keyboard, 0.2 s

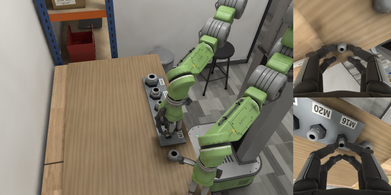R 82 761 554, -13 99 -9, 56 0 -83, 12, tips 18 -15 147, 18 13 147, -18 8 144, -18 -7 144. L 188 803 352, 0 100 0, 39 0 92, 30, tips 19 23 146, 18 -23 147, -18 -23 147, -18 23 147. Base. Camera 832, 1 72 69, 100 -1 0

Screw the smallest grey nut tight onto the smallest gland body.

R> r1 x12 thumb 0 -3 1 index 0 4 2 L> a1 f1 x6 thumb 0 -5 0 index 0 5 0 middle 0 5 0 ring 0 -5 0
